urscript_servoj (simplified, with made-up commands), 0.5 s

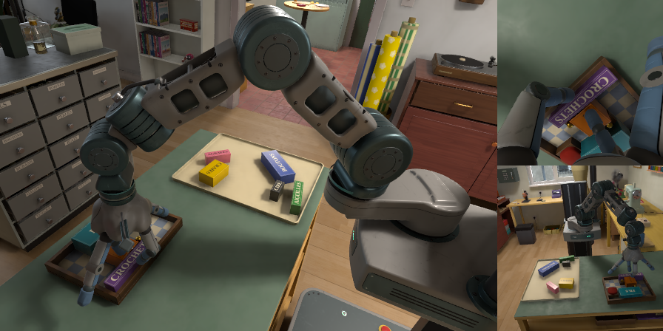R joints -27 -6 43 88 1 48 30, 584 316 64, 1 0 -100, 100 5 1, 30, tips 0 -25 157, 119 0 142, 0 24 157, -120 0 142. Torso joints 587. Base. Camera 229 616 605, 29 -76 -58, -91 -41 8
servoj([-0.4676, -0.1103, 0.7485, 1.5398, 0.0127, 0.8457, 0.5230])
rq_move(208)
set_thumb([0.000, -0.025, 0.157])
set_index([0.119, 0.000, 0.142])
set_middle([0.000, 0.024, 0.157])
set_ring([-0.120, 0.000, 0.142])
set_torso([0.587])
set_base([0.000, 0.000, 0.0000])

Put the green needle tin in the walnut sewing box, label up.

servoj([-0.4184, -0.1220, 0.5600, 1.8019, 0.0114, 0.7701, 0.4714])
rq_move(204)
set_index([0.124, 0.000, 0.138])
set_middle([0.000, 0.026, 0.157])
set_ring([-0.124, 0.000, 0.139])
